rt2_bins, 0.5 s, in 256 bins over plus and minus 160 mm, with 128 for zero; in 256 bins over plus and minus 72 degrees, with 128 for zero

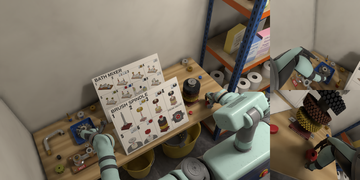R 441 -210 21, 0 0 -100, 97 -23 0, 33, tips 12 8 105, 13 70 106, 6 37 62. L 515 503 261, 66 -35 -66, -47 -88 0, 41, tips 13 -2 104, 12 -76 106, 5 -37 62. Base. Camera -192 533 1347, 57 -24 -78, -49 -87 -9

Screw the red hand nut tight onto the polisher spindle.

0 128 128 128 128 128 128 182 128 132 128 128 122 128 128 128 128 128 128 128 128 128 128 125 128 128 128 128 128 128 128 128 128 128 128 128
